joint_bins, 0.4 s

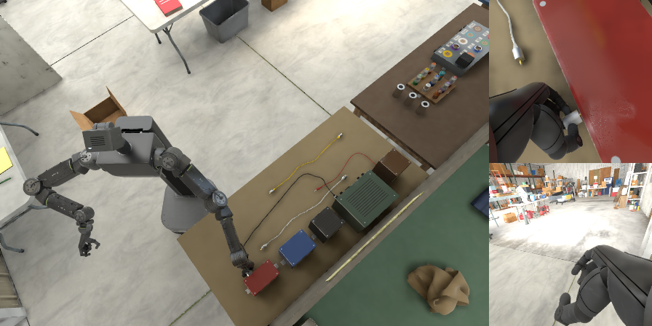R joints 81 68 -97 136 20 -70 146, 501 -202 219, 51 50 -70, 70 -71 0, 20, tips 13 17 90, 14 62 92, 5 37 62, -8 33 56, -18 33 50. L joints 43 44 -18 42 39 -74 126, 573 563 34, 64 -21 -74, 56 -52 64, 5, tips 14 -27 90, 15 -51 91, 5 -38 53, -9 -36 47, -19 -35 42. Torso joints 799. Base. Camera 666 724 1674, -41 -11 -91, -4 99 -10

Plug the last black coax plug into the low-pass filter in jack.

128 128 128 127 128 128 128 62 128 128 128 128 128 128 128 128 128 128 128 128 128 128 128 149 121 124 96 123 134 120 0 128 128 128 128 128 128 128 128 128 128 128 128 128 128 128 128 128 128 128
